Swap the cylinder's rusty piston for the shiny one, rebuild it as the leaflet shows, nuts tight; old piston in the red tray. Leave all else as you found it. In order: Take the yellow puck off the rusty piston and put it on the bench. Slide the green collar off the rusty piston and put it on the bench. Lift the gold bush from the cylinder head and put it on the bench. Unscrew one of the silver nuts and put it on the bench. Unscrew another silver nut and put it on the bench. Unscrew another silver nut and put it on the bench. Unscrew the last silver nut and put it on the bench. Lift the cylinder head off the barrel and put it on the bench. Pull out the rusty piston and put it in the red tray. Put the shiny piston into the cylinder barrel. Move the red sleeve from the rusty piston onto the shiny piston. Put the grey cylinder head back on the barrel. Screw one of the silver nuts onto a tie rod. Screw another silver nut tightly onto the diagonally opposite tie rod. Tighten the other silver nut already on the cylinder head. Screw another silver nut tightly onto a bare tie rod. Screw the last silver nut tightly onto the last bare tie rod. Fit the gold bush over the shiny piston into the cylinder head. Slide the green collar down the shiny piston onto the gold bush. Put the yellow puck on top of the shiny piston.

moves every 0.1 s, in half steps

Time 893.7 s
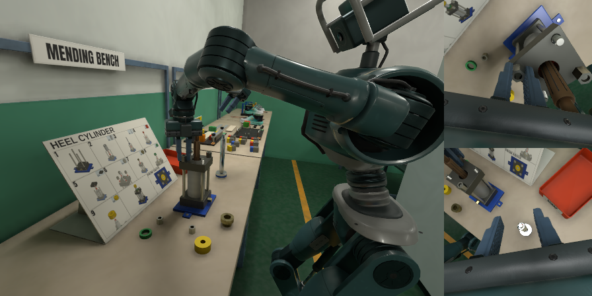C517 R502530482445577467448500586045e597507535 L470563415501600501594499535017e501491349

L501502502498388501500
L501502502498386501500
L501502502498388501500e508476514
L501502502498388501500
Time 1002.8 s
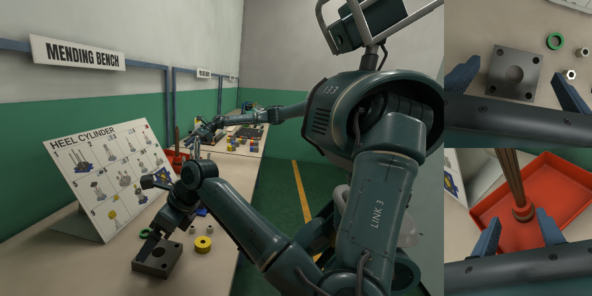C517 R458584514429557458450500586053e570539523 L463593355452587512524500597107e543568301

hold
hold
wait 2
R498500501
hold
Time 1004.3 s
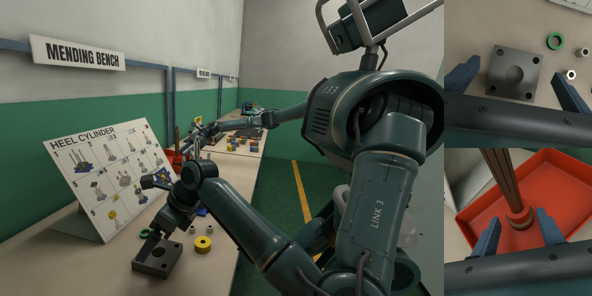C517 R450592510429557458450500587053e561543516 L463593355452587512524500597107e543568301

R471520484
R471516484
R475512487
R480508489
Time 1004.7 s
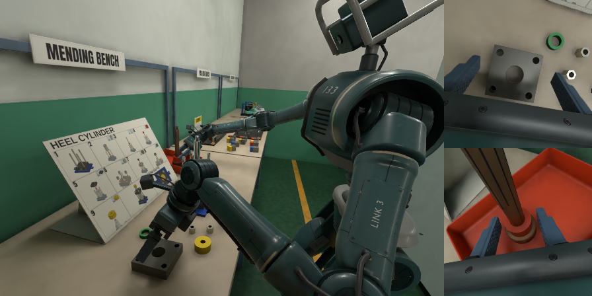C517 R445595508429556459450500587053e554545509 L463593355452587512524500597107e543568301

R489506494
hold
hold
R501500502500500500482
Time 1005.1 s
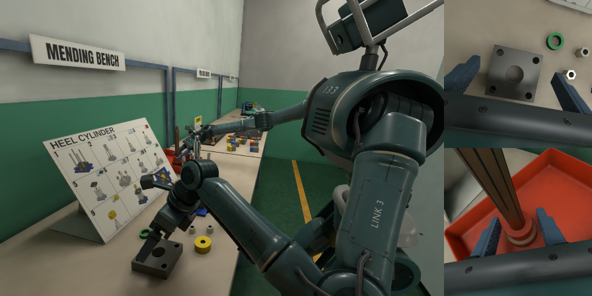C517 R444596507429557459450500587053e552545507 L463593355452587512524500597107e543568301

hold
hold
hold
hold
hold
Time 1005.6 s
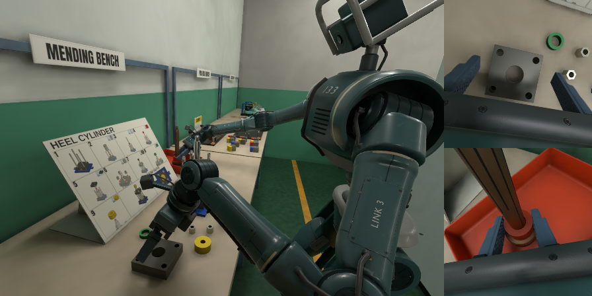C517 R444596507429557459450500587039e552545507 L463593355452587512524500597107e543568301

R500486500500500500495
R500470500
R500450500
R500434500
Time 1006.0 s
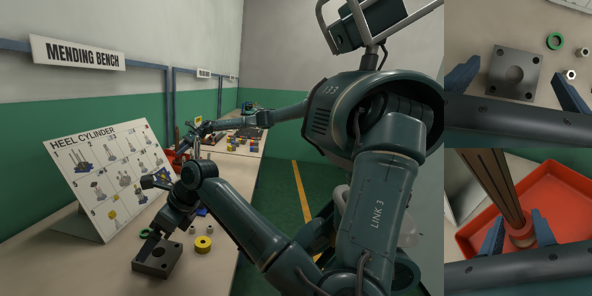C517 R444588507429557459450500587039e554542510 L463593355452587512524500597107e543568301

R500426500
R500424500
R500424500
R500424500
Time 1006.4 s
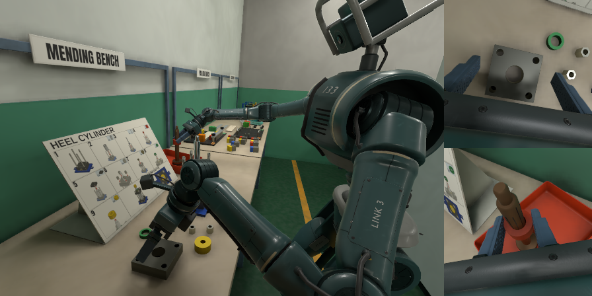C517 R444572507429557459450500587039e557535516 L463593355452587512524500597107e543568301

R500424500e505456517
R500424500
R500424500
R500424500
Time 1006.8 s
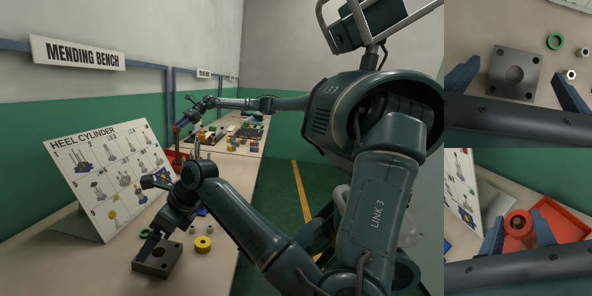C517 R444555507429556459450500587039e558526519 L463593355452587512524500597107e543568301

R501422497
R505426491
R518442472
R532460449
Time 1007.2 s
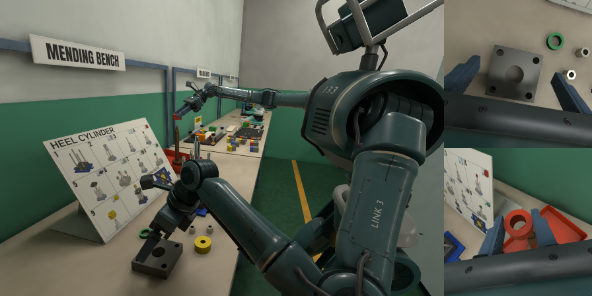C517 R447541503429557459450500587039e559519522 L463593355452587512524500597107e543568301

R545478428
R552488414
R556496408
R557496405500498500500
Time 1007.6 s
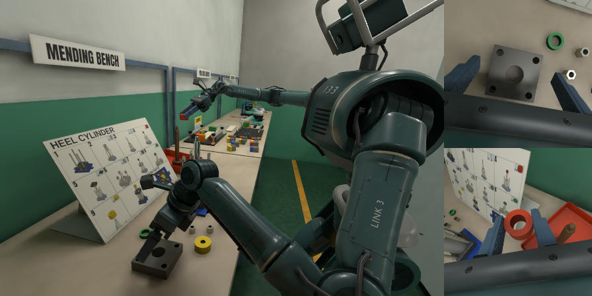C517 R458539484428556459450500587039e568516527 L463593355452587512524500597107e543568301

R559494405
R559494405
R558494407
R558494407498498501500
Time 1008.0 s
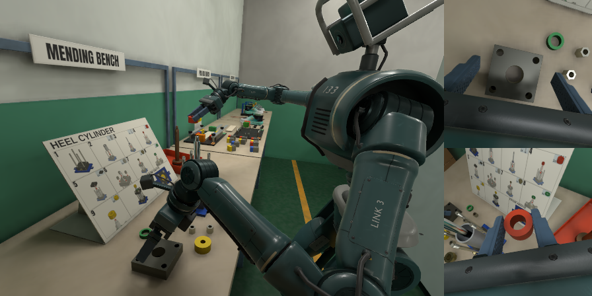C517 R470537464428556458449499586039e572514529 L463593355452587512524500597107e543568301

R558494407
R557496405e484490494
R557494405e472488486
R556494408e467492484
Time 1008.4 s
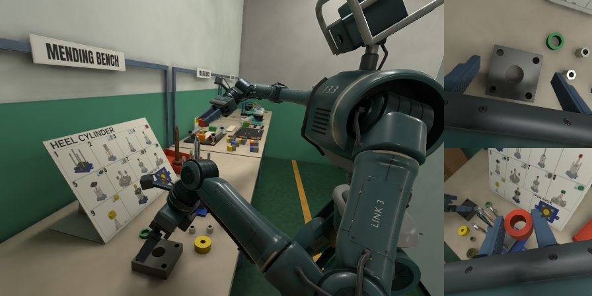C517 R483536444429556458449499586039e569512527 L463593355452587512524500597107e543568301

R552494414
R545494424
R534496444
R522500466
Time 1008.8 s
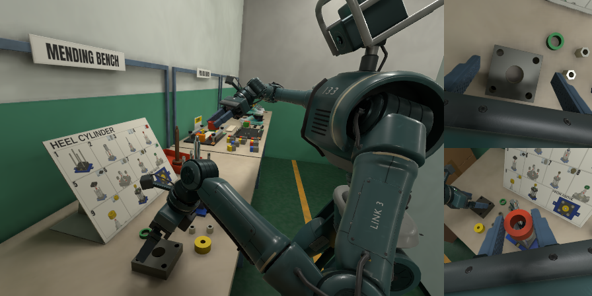C517 R492535429429556457449500586039e560511522 L463593355452587512524500597107e543568301

R509500485
hold
R500500500
hold
R497500499
R489500494
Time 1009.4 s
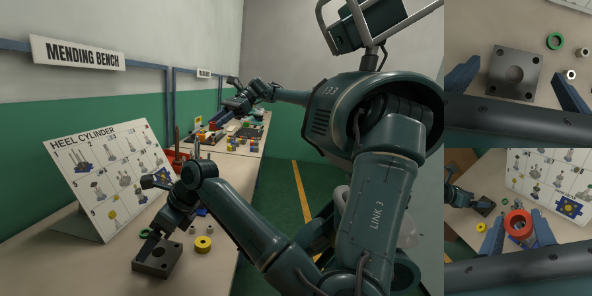C517 R492535428429556457449500586039e559511521 L463593355452587512524500597107e543568301

R478500485
R461500476
R450502470
R449506468
